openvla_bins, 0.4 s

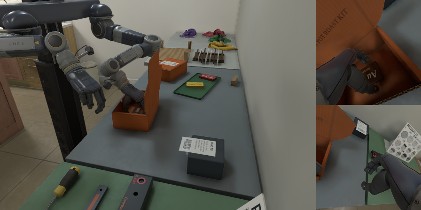R -223 8 758, 1 88 48, 82 26 -50, 28, tips 15 25 124, 24 68 125, 6 69 125, -10 41 66, -22 39 60. L -97 38 994, 1 88 48, -98 -9 17, 74, tips 15 -2 124, 24 -91 125, 6 -91 125, -10 -40 64, -22 -40 58. Base. Camera 539, -1 -88 -48

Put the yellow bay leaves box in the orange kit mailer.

128 128 128 128 128 128 75 128 128 128 128 128 128 128 128 128 128 128 128 128 128 128 127 64 104 128 133 130 198 128 128 128 128 128 128 128 128 128 128 128 129 128 128 129 128 128 128
